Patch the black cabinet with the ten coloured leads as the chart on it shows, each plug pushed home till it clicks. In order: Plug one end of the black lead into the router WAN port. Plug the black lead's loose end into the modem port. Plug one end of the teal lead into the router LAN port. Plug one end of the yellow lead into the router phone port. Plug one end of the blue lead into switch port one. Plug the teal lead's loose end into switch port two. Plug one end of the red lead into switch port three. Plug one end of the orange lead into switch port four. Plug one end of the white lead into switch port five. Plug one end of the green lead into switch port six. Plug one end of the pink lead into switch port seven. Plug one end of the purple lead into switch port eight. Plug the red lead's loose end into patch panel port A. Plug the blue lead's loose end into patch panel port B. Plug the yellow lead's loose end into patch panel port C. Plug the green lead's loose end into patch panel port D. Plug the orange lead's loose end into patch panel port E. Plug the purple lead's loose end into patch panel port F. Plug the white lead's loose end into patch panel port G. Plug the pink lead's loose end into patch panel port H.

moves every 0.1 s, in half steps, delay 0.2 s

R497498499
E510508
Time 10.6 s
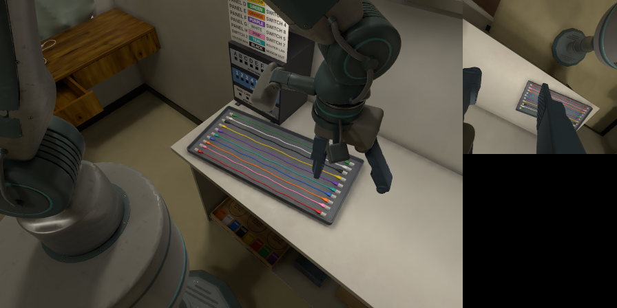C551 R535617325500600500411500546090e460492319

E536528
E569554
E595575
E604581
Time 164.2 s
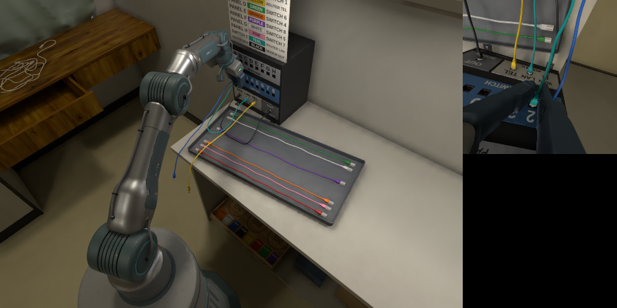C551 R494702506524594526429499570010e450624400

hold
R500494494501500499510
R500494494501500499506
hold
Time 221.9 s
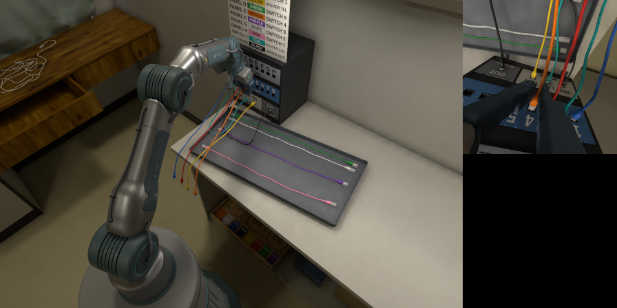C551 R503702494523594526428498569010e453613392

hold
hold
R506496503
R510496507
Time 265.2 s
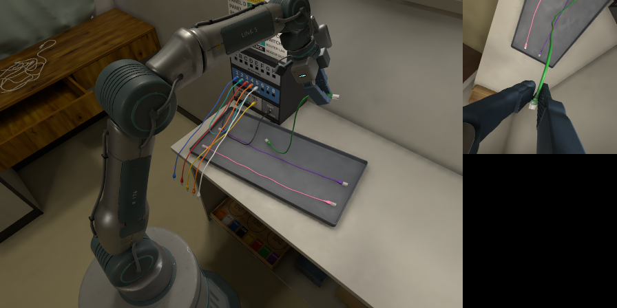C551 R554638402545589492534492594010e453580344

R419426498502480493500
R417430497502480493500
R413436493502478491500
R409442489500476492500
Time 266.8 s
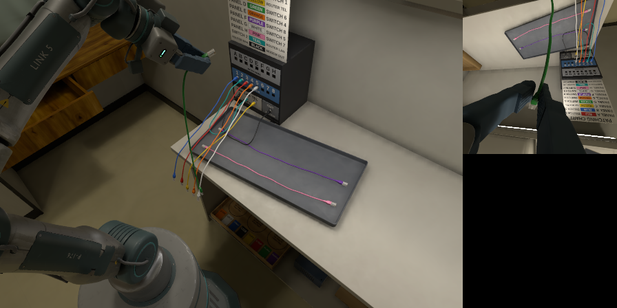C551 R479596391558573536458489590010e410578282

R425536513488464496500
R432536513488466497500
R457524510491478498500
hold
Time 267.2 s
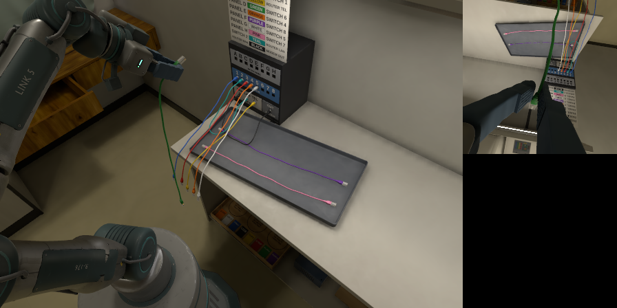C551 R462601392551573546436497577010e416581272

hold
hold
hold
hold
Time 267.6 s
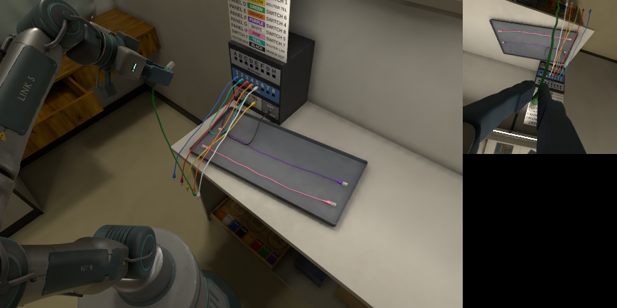C551 R457605393547574548429500570010e419582271

hold
R500500503
hold
hold
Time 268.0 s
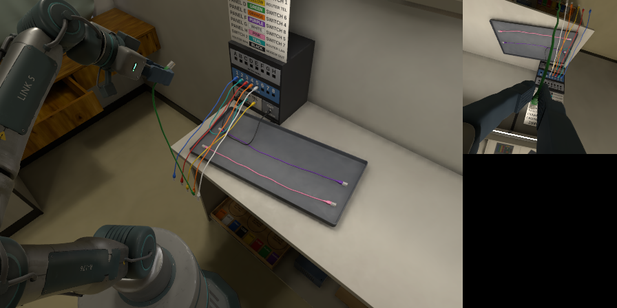C551 R457605393547574548429500571010e418582271

R499498499
hold
hold
hold
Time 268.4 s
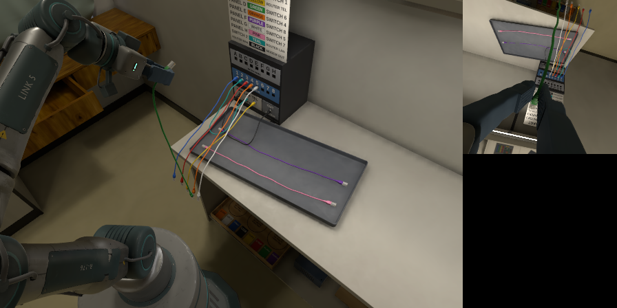C551 R457605394547574547429500571010e418582272

hold
R500542500494498503500
R503586503487498507500
R506606506484498507500
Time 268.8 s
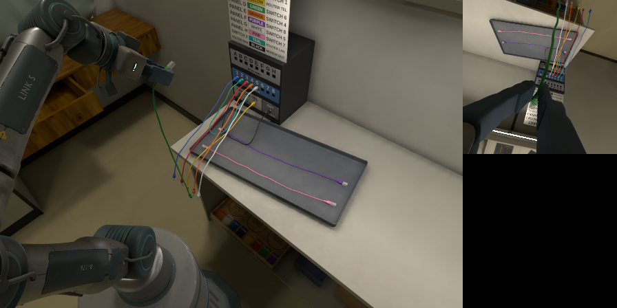C551 R457605394547574547429500571010e419582271

R510604510483498508500
R514600515484500509500
R523596522485502511500
R538584533487506509500
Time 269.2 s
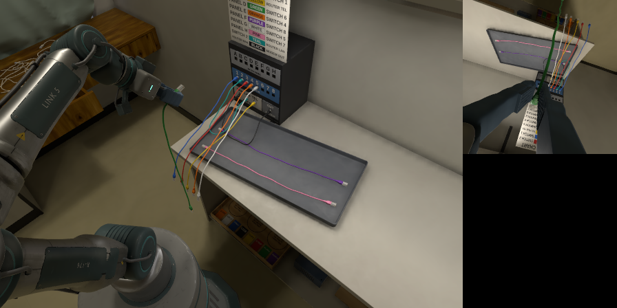C551 R458625395543581540428504569010e416580275

R552570545487510509500
R558558556490510510500
R558552563493508507500
R553548569496504504500
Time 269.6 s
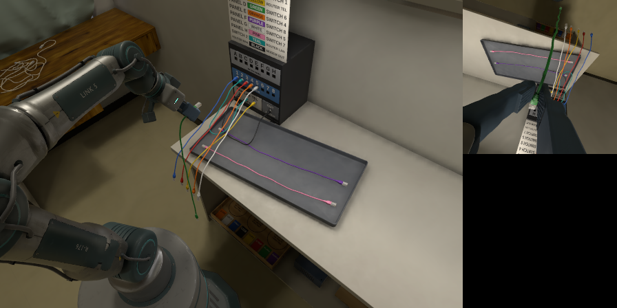C551 R466644402537588529431506572010e415575292

R544546576497502506500
R541542581500500506500
R543538582
R544536585504498501500
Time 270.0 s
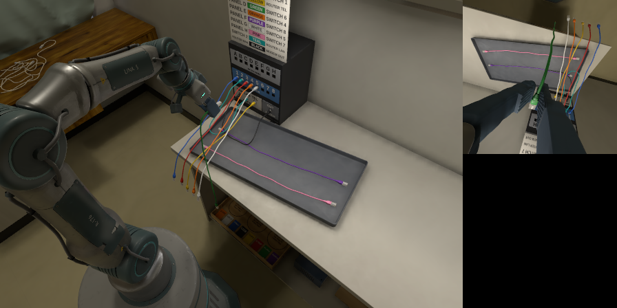C551 R478655417533591523433505574010e422571316

R544534585506498503500
R544536585
R543538583504498501500
R538544582
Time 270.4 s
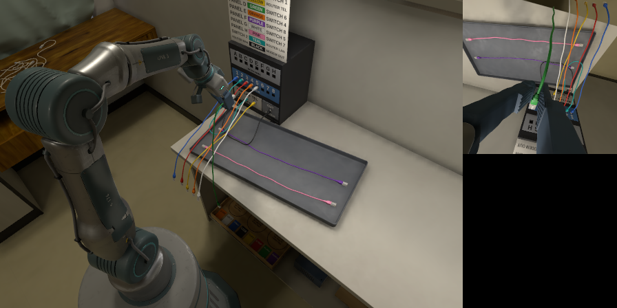C551 R487665435530592524433503574010e431574336

R535550579503498500500
R530556577501496501500
R525560576501496501500
R520564574501496501500
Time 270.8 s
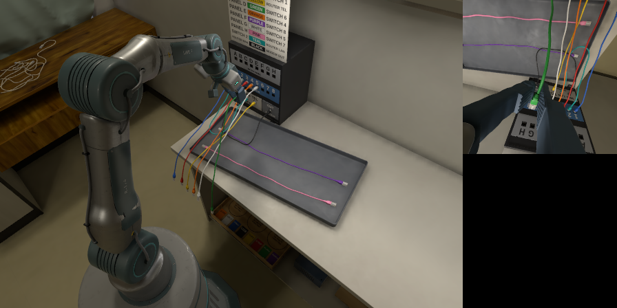C551 R496675452529592525432501573010e440581355

R519566573501496501500
R521562568503496500500
R523558559503496500500
R524546544
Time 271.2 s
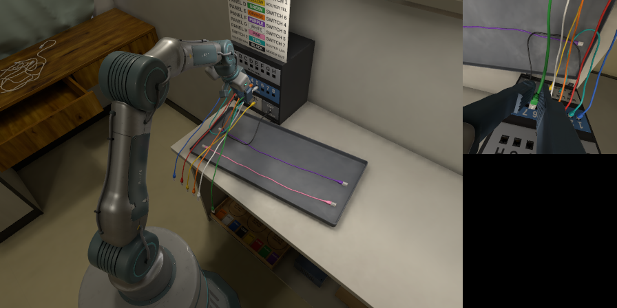C551 R501690468527593525430500572010e447592371

R524534530
R516516516
hold
R500496497
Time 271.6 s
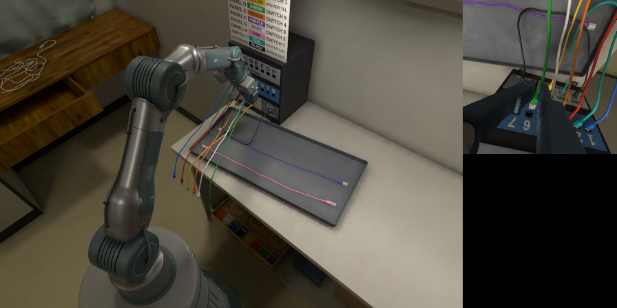C551 R507702478526593526429500571010e452602382

hold
hold
hold
hold
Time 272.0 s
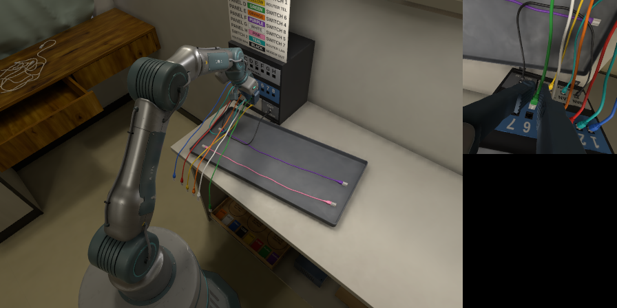C551 R507702479526593527429500570010e453602382

hold
R499496496
hold
hold
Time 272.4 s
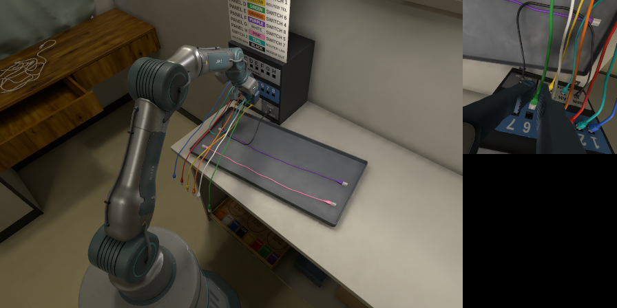C551 R507702479526593527429500570010e453602382

R500496497
hold
R501496499
R508494509499498504500
R515494518499496507500
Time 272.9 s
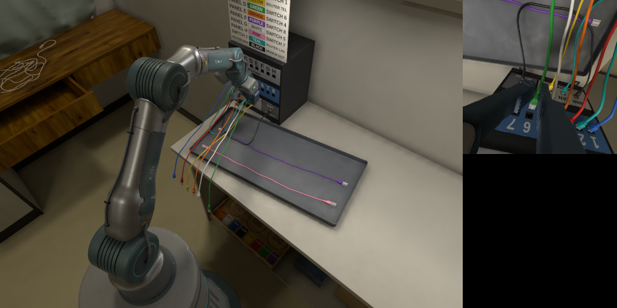C551 R507702479526593527429500570010e453602382

R518496519500498506500
R515496513
R510494507
R508494506
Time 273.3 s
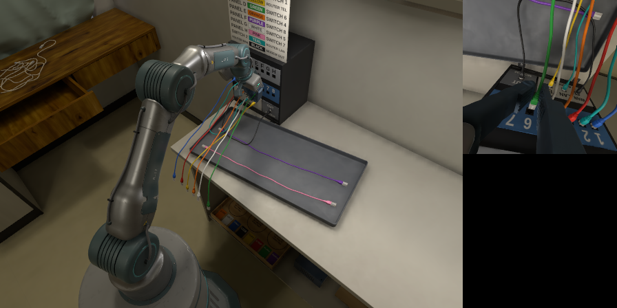C551 R510702482522594526428498569010e456606385

R507498504
R507498504
R506498503
R506496503
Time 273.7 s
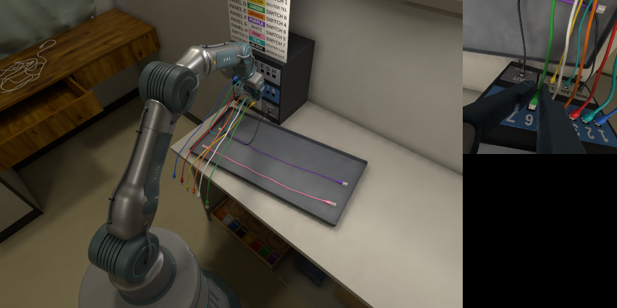C551 R512702484522594527428498569010e457608386

hold
hold
R503496500
hold
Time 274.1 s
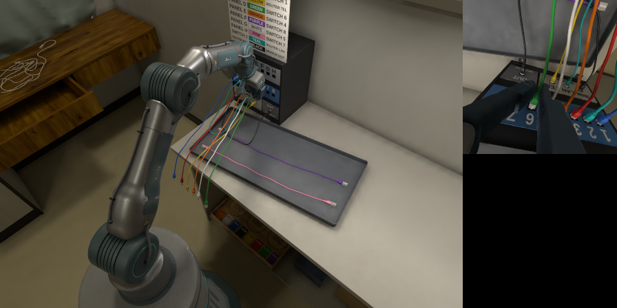C551 R513702485522594526428498570010e457609387

hold
R506496503
R510496507
R514496511
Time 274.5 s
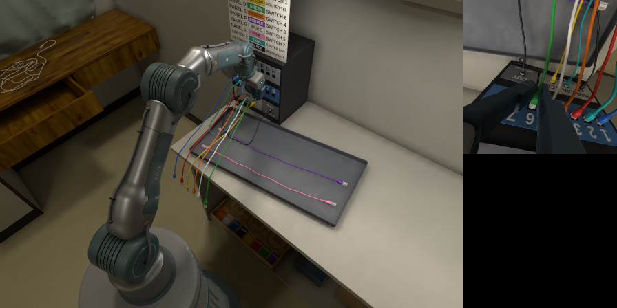C551 R513702485522594526428498569010e457609387

R514496511
R513496510
hold
hold
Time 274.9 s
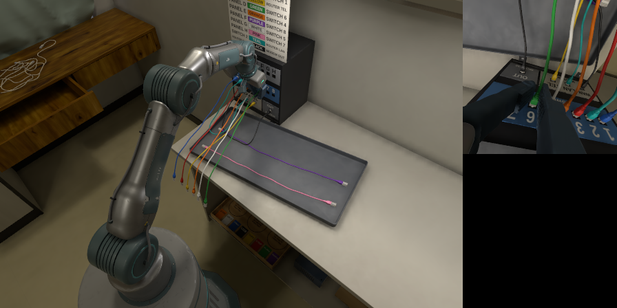C551 R514702486522594526428498570010e458611388

R508494506
hold
hold
R510494507
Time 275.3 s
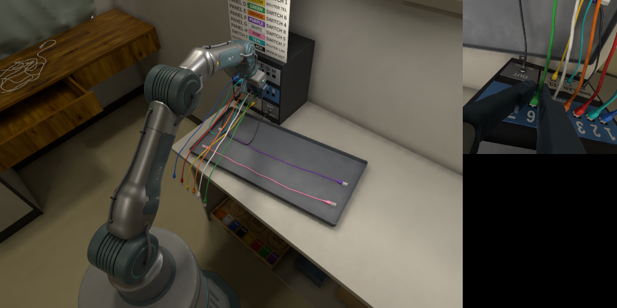C551 R514702487522594526428498570010e459612388

R513494510
hold
hold
R506494503
R500494497
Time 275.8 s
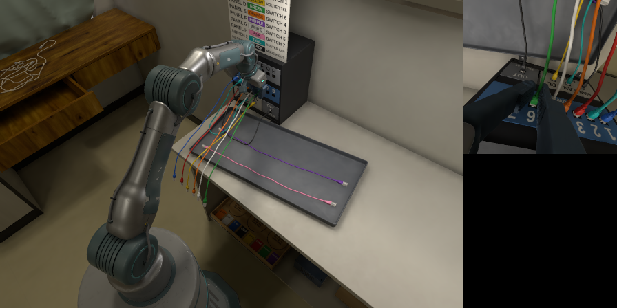C551 R514702487522594526428498570010e459612389

R497494494
hold
hold
R499494496500500500510
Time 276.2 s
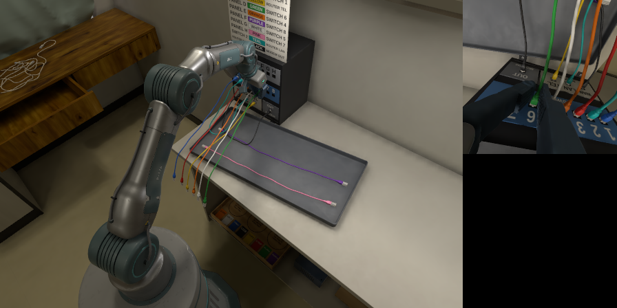C551 R515702487522594527428498569010e458611388

R499494496500500500506
hold
hold
R499496496
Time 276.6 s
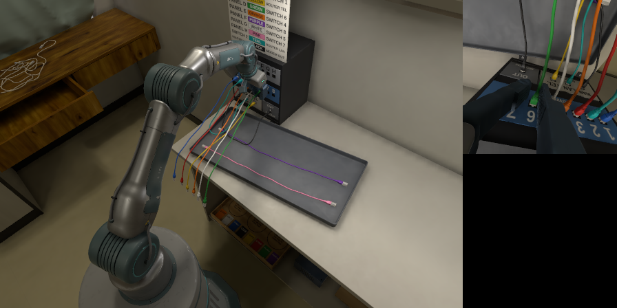C551 R514702487522594526428498569020e458611388

R496486496
R492472491
R487450484
R486434472
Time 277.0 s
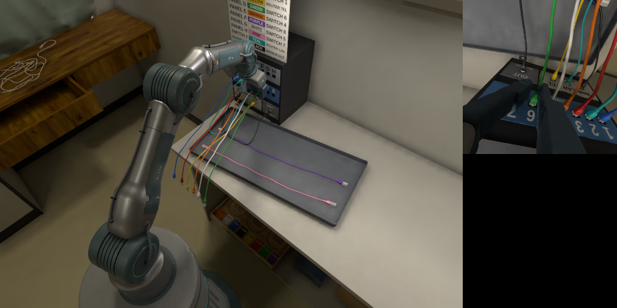C551 R514701486522594526428498569016e458610387

R491436436499506501500
R501450398493512501500
R515466377490518501500
R524478374487522502500
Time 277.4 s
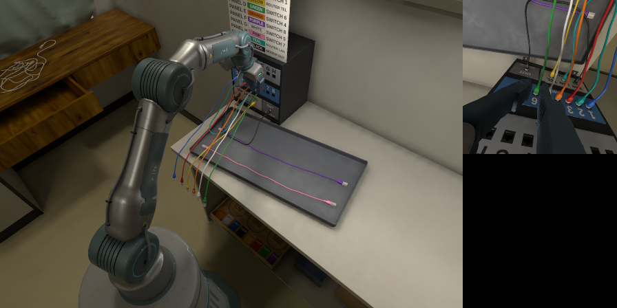C551 R511690480523594526429498570016e455601380

R535492373487526499500
R544502375487532497500
R553512377486536495500
R558520382487538491500
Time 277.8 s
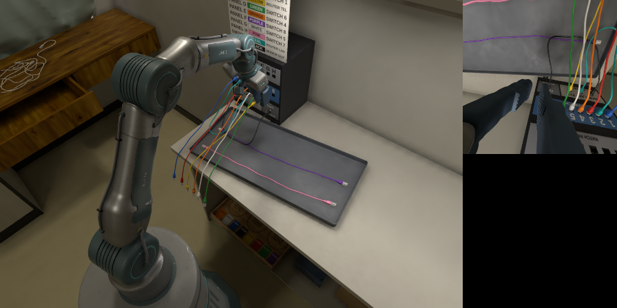C551 R516685454526595515440503580016e453590367

R563528386486540489500
R565530387485542486500
R568536390486544483500
R568538393488544481500
